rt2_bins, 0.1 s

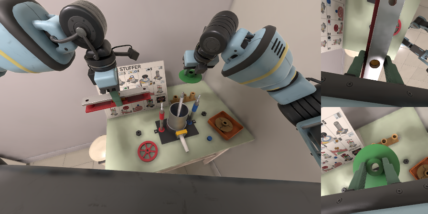R 591 -111 347, 52 7 -85, 13 -99 0, 35. L 418 165 345, 0 0 -100, -94 -35 0, 41. Base. Camera 161 4 615, 64 3 -77, 5 -100 0

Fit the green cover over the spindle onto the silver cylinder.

0 113 135 130 128 129 137 187 128 128 128 128 128 128 183 128 128 128
